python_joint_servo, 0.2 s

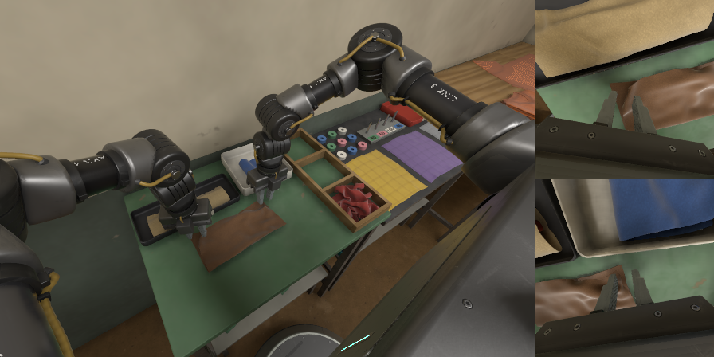R joints 99 14 -121 97 -57 6 -6, 517 -115 25, -1 6 -100, -3 -100 -6, 24. L joints 97 15 -115 96 -63 6 -40, 520 109 35, -1 -7 -100, -50 -86 7, 27. Torso joints 752. Base. Camera 161 175 615, 52 -43 -74, -60 -80 5
right.servo_j([1.733, 0.246, -2.115, 1.697, -0.990, 0.111, -0.101])
right.gripper.move(0.024)
left.servo_j([1.691, 0.266, -2.001, 1.673, -1.093, 0.097, -0.695])
left.gripper.move(0.027)
torso.move(0.752)
base.move(0.000, 0.000, 0.000)

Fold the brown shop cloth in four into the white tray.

right.servo_j([1.758, 0.257, -2.099, 1.739, -1.007, 0.115, -0.074])
right.gripper.move(0.028)
left.servo_j([1.706, 0.297, -1.980, 1.720, -1.115, 0.089, -0.595])
left.gripper.move(0.029)
